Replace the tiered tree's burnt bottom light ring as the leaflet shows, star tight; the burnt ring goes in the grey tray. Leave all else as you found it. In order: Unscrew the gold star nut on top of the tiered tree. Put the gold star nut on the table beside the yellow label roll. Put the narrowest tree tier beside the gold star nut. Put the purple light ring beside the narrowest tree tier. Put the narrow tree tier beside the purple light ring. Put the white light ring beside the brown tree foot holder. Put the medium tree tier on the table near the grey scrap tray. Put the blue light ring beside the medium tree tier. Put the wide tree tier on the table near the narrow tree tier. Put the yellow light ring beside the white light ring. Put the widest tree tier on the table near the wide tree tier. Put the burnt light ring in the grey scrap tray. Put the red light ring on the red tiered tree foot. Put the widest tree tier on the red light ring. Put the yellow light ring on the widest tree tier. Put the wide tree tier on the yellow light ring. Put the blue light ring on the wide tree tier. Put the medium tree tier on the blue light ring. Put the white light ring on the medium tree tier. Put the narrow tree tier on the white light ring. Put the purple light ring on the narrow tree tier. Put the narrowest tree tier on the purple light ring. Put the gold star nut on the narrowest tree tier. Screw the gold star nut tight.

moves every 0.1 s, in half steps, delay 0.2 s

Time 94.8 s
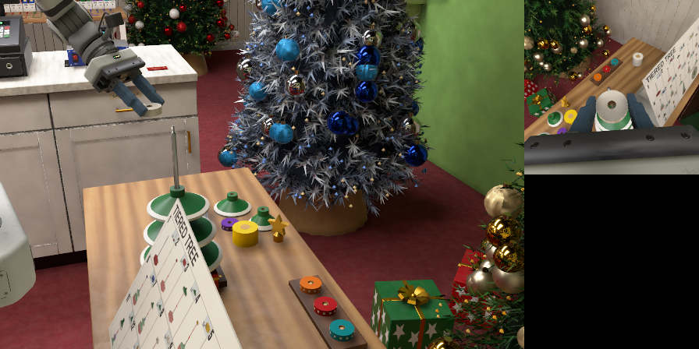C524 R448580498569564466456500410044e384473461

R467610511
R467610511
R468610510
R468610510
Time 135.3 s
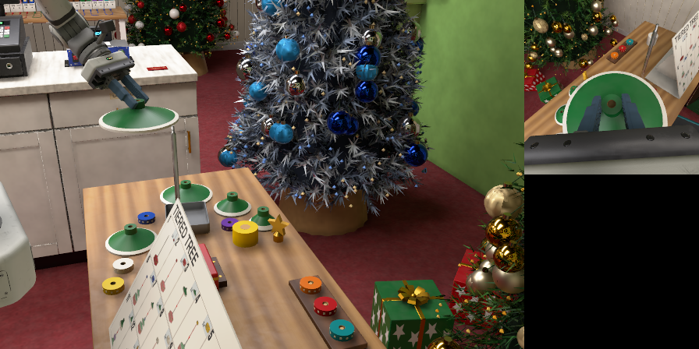C524 R434589538569564466455500410029e383487493

R457584568
R457584568
R457584568
R455584569
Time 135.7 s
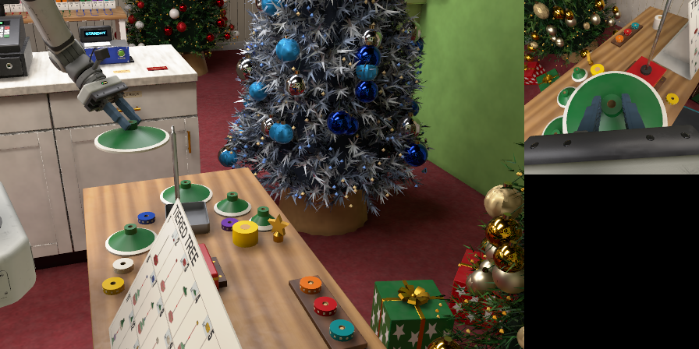C524 R426606553569564466455500410029e379501510

R458582570
R458582570
R458584567
R459584564
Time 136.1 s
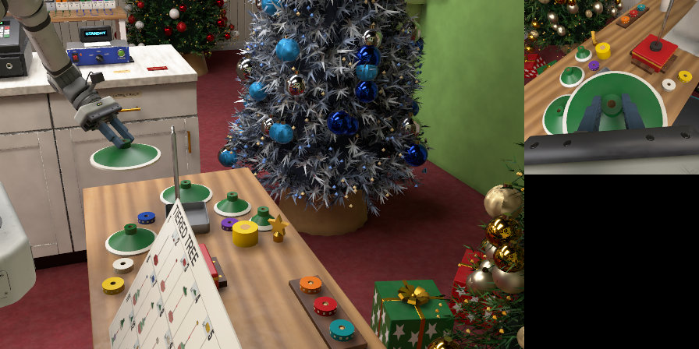C524 R416626570569564465455500411029e373525527

R463586559
R468586552
R477590539
R485590525
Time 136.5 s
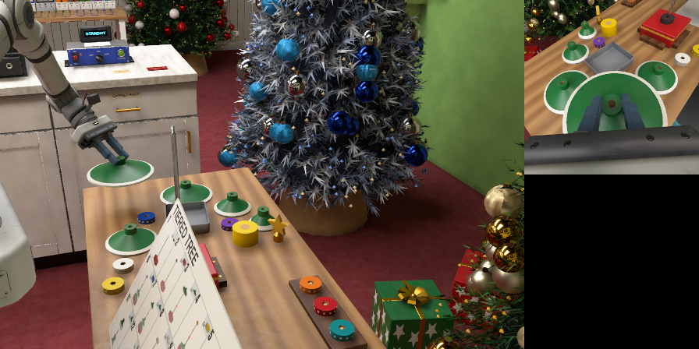C524 R408644583569564466455500411029e369547535

R493580511
R499564503
R502542499
R500526500
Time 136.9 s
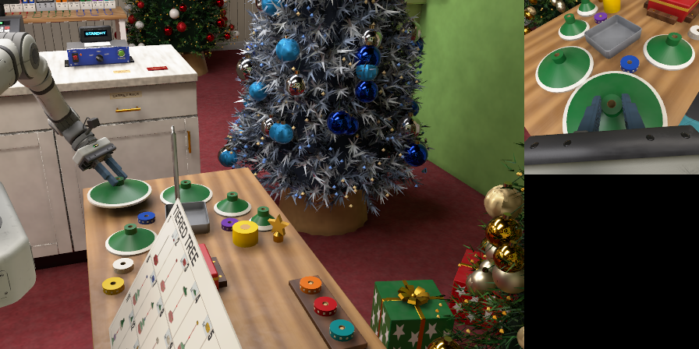C524 R405660588569564466455500411029e368562538

R500510500
hold
R500504500
hold
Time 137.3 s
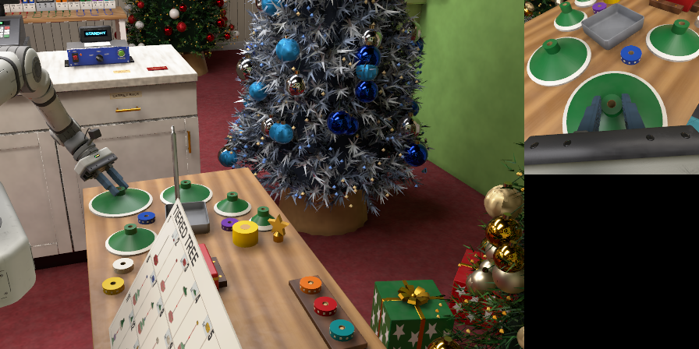C524 R405666588569564466456500410029e368568538

hold
hold
R500502500500500500510
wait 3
R500496500501500502525
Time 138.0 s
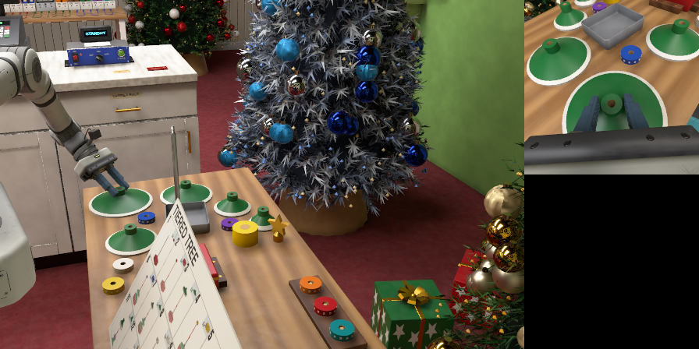C524 R405666588569564466456500410039e368568538

R500484500
R502470499500500500500
R506456490
R513452476
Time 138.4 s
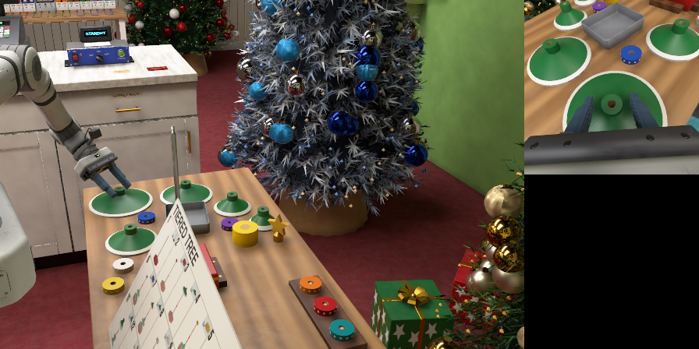C524 R405665588568565466456500410057e368567538

R529462448
R543478423
R551490409
R553494405
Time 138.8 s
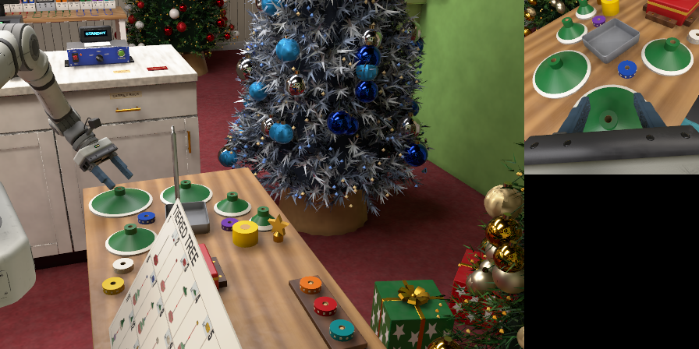C524 R408656583569564466456500410064e369554537

R552496404
R552496404
R552496404
R552496404
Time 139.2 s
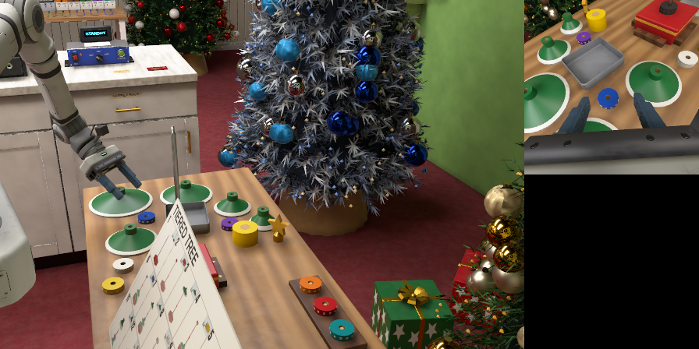C524 R420655560569564466456500410064e378537532

R552498404
R552496404
R552496404
R552496404
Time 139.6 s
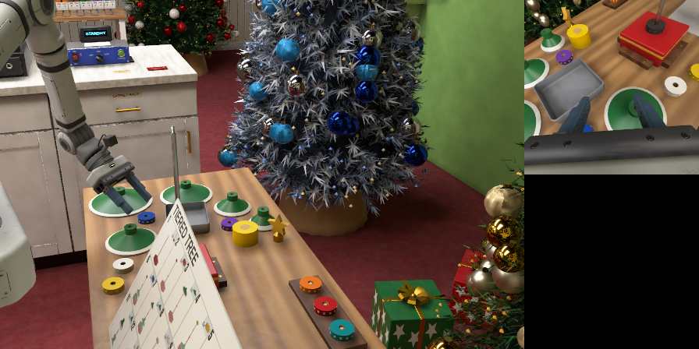C524 R430655540569565466456500410064e386529528

R552496404
R552496404
R553498405
R553500410
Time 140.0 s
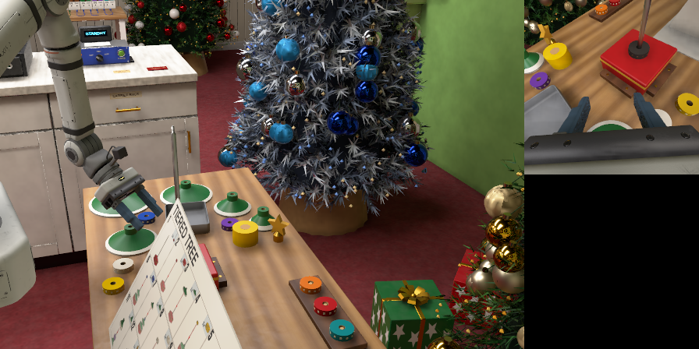C524 R439654522568565466456500410064e394525525

R552506420
R553514433
R552524450
R549530466
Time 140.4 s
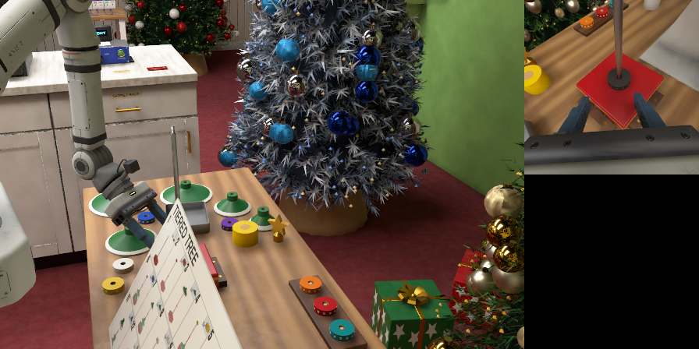C524 R449654503568565466456500410064e407524520

R539526479
R526518489
R511508496
hold
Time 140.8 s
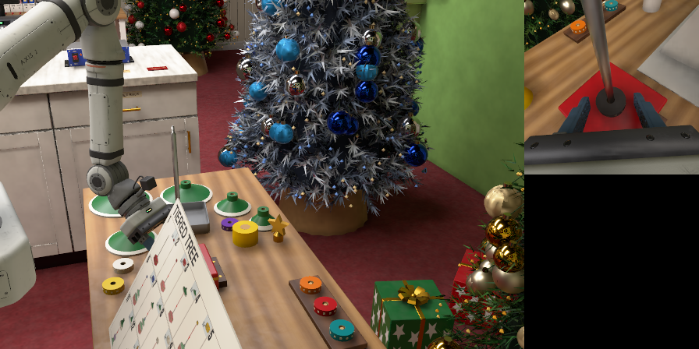C524 R460660494568565466456500410064e421530517

hold
R499500498502500499460
R499500498500500500460
R500500500500500500460
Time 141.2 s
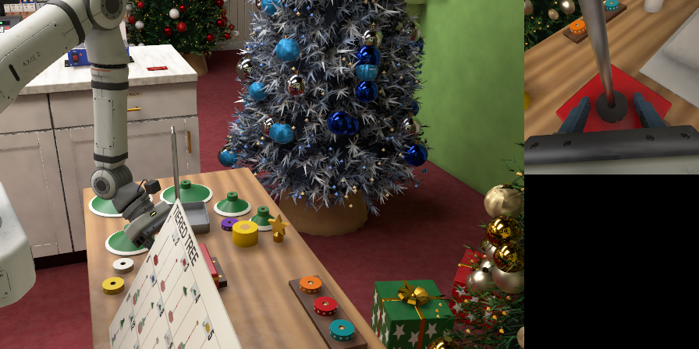C524 R461661494568564466456500410064e421530517

R501498502500500500460
R500498500500500500460
R500500500500500500490
R500498500500500500490
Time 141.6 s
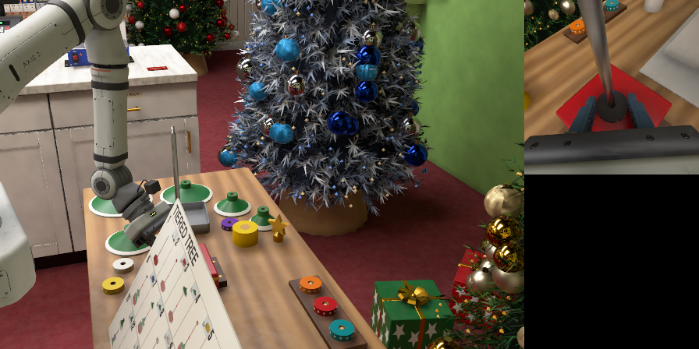C524 R461661494569564466456500410045e421530517

R500484500500500500490
R500464500
R499436498
R500414500
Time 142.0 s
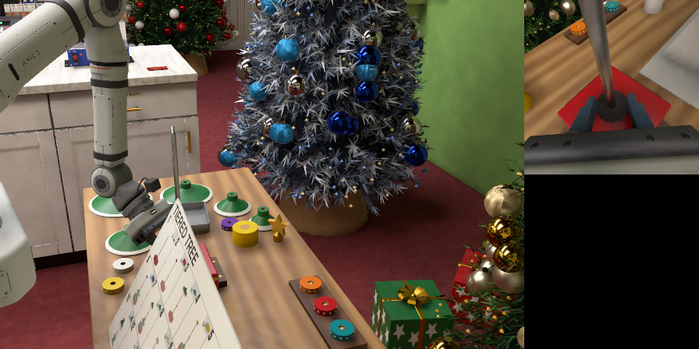C524 R461659494568565466456500410044e421529516

R500402500
R502400499
R502398499
R499398498
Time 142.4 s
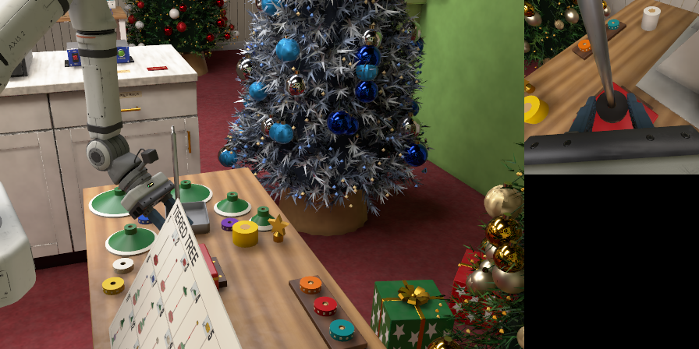C524 R461641494568565466456500410044e416513509

R500398500
R500400500
R502400499
R502400499
